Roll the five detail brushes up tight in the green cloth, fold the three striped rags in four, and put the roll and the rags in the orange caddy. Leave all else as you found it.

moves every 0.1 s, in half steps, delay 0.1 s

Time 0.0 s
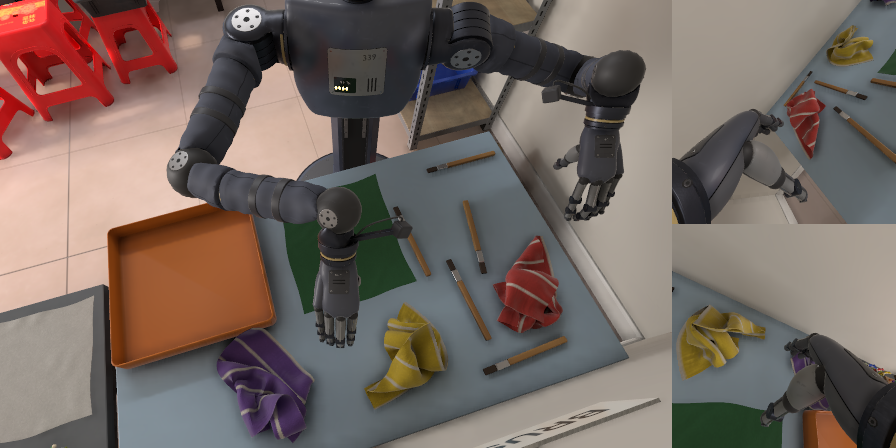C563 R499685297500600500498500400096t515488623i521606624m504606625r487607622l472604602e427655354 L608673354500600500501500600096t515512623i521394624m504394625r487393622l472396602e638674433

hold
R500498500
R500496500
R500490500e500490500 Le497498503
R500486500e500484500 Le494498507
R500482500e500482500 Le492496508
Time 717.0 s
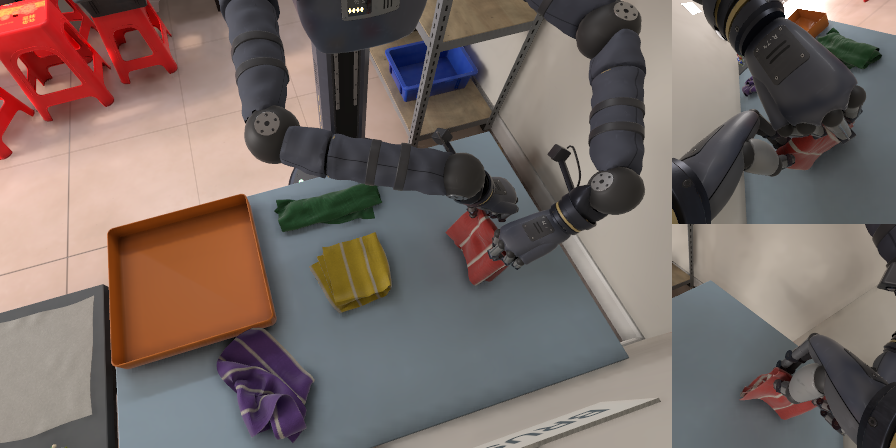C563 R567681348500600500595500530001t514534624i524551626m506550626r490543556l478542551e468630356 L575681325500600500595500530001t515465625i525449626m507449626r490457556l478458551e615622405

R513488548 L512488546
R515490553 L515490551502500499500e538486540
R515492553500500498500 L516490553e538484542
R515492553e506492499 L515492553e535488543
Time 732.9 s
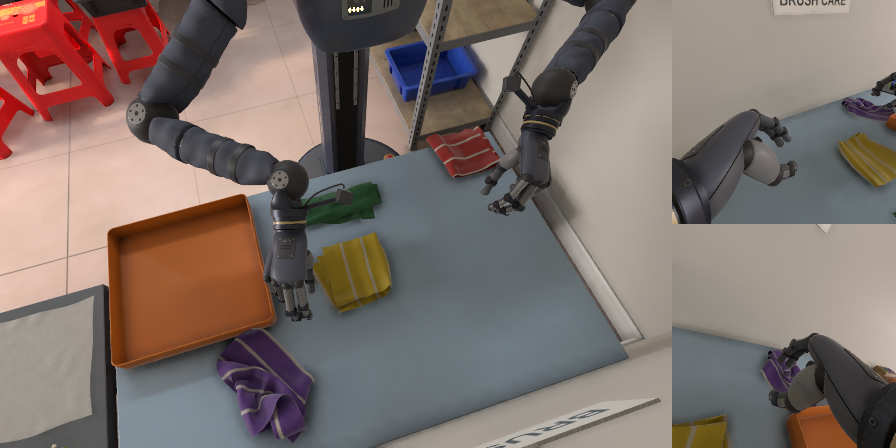C563 R479680298516590459481462410045t515517624i524577625m506577625r490540566l479539560e405648380 L569668346446579470482524595030t515476624i524431625m506430625r490460566l478461559e637637450

R474518451501530478500 L503498497503492523500
R476520453502530476500 L504500499503492523500
R478520454503530476500e525512489 L504500499503490523500
R476518453503530476500 L504498499503490523500
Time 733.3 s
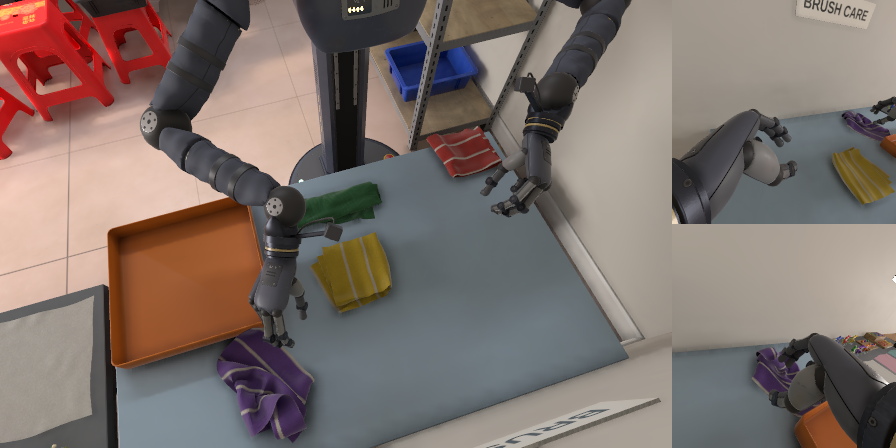C563 R474684287522587456455469416045t515517624i524577625m506577625r490540566l479539560e410652379 L569667345435569467471518594030t515476624i524431625m506430625r490460566l478461559e637639452

R476518453503530476500 L503498497501492523500
R476520453503530476500 L503500497501492523500
R476520453503530476500 L500500498503492523500
R477518456503528478500 L502498499503492523500
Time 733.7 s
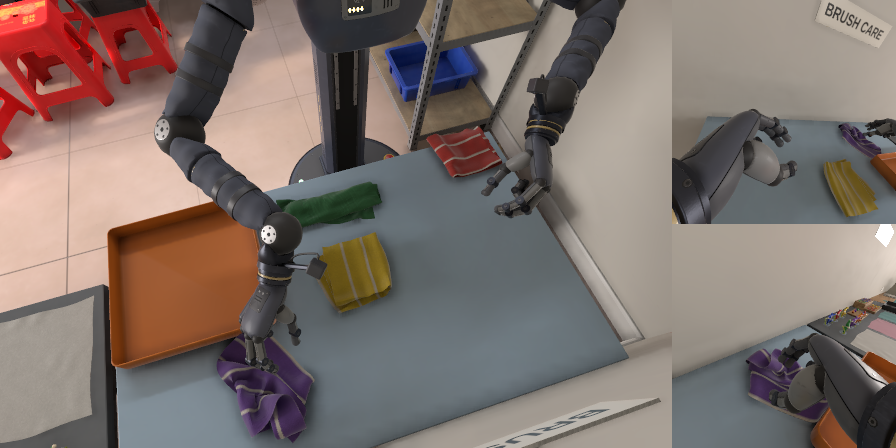C563 R469688277527584453433482428045t515517624i524577625m506577625r490540566l479539560e417655376 L570666345427557463462511592030t515476624i524431625m506430625r490460566l478461559e636642455

R479516458503526478500 L502498499503492521500
R481514465502524482500 L500500498502492517500
R485510474501518486500 L500500498501494515500
R490508483500512490500 L500500500500496510500
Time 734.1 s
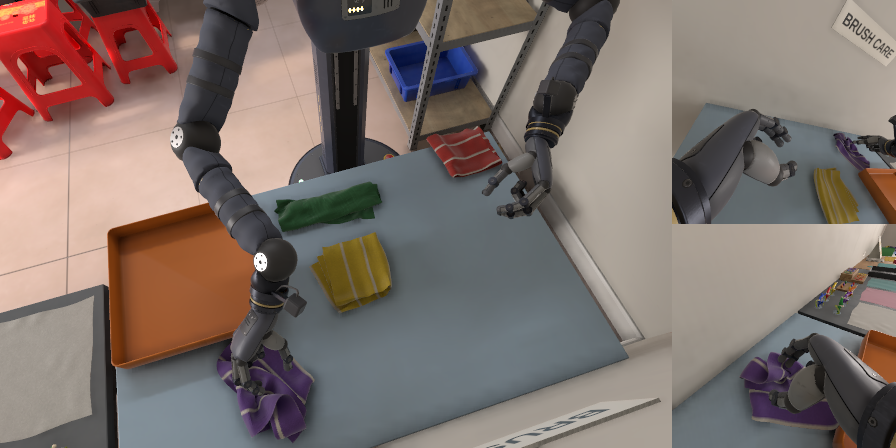C563 R464692267531581449418496443045t515517624i524577625m506577625r490540566l479539560e424656373 L570665344421546460456502590030t515476624i524431625m506430625r490460566l478461559e635646457

R494504488
R499500496500504498500
R500498500500502500500 L500500500
R500500500
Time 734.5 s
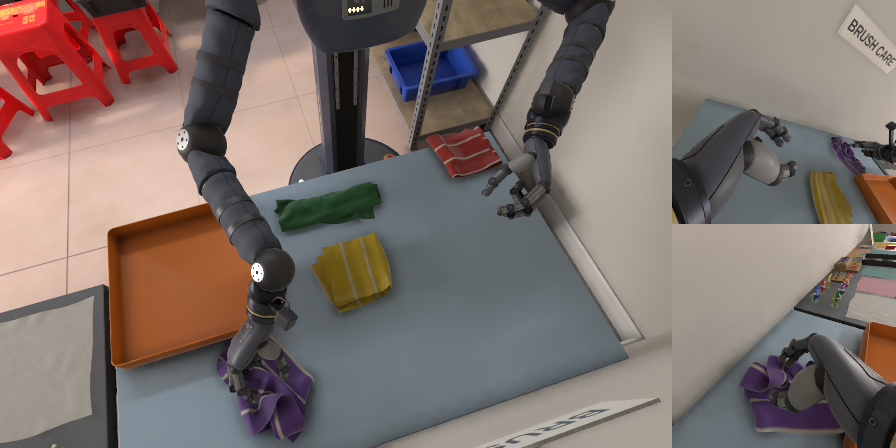C563 R463693265532579448415500448045t515517624i524577625m506577625r490540566l479539560e427656372 L570665344420542458454500589030t515476624i524431625m506430625r490460566l478461559e634647457

hold
Rt500502500
R502500500500502500500t501506500i499497500m500498500r500500499l500500499
R504504499500504502500t500502500i500497500r499500500l501500500
